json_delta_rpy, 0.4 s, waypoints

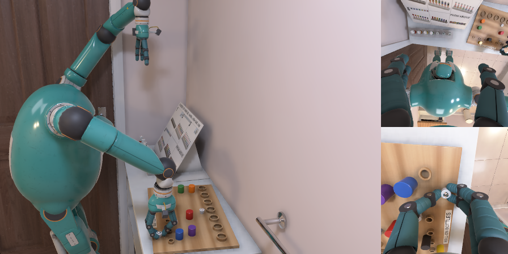R 272 -550 30, -6 2 -100, -99 8 6, 7, tips 0 -13 144, 12 12 146, -12 11 146. L 340 -4 528, 0 0 -100, 0 -100 0, 126, tips 0 75 145, 12 -74 147, -12 -74 147. Base. Camera 30 -1487 723, 32 89 -32, 94 -33 3

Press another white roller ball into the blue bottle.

{"right": {"position": {"x": 3.2, "y": 13.6, "z": 55.5}, "grip": 0.00, "thumb": {"thumb_x": 0.0, "thumb_y": 17.2, "thumb_z": -7.9}, "index": {"index_x": 0.0, "index_y": -13.9, "index_z": -5.4}, "middle": {"middle_x": 0.0, "middle_y": -13.4, "middle_z": -5.3}}, "left": {"position": {"x": 0.2, "y": 0.1, "z": -0.2}}, "base": {"forward": -0.2, "left": -0.1, "turn_left": 0.0}}
